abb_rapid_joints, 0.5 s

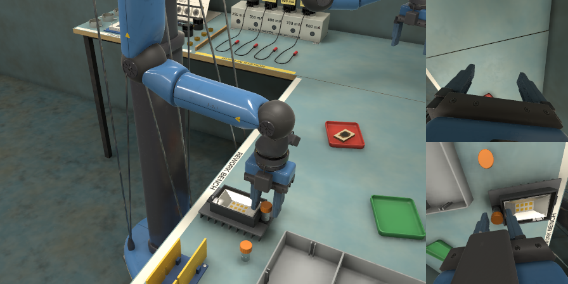R joints -1 -12 101 0 -89 86, 354 -210 64, 0 0 -100, -100 -10 0, 39. L joints 42 23 83 1 -103 -148, 457 548 204, 4 2 -100, 96 -28 4, 94. Torso joints 831. Base. Camera 634 -848 712, -45 69 -57, 83 55 0
T_ROB_R: MoveAbsJ [-1.2,-12.4,101.0,0.0,-88.7,85.7], vmax, fine, tool0;
T_ROB_R: g_MoveTo 39.2;
T_ROB_L: MoveAbsJ [41.7,23.0,83.0,0.7,-103.1,-147.8], vmax, fine, tool0;
T_ROB_L: g_MoveTo 94.0;
Set_torso [830.8];
Set_base [0.0,0.0,0.0];

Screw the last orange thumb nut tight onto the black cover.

T_ROB_R: MoveAbsJ [0.6,-12.6,104.9,-0.2,-92.6,82.9], vmax, fine, tool0;
T_ROB_R: g_MoveTo 45.2;
Set_base [-0.1,0.1,0.0];
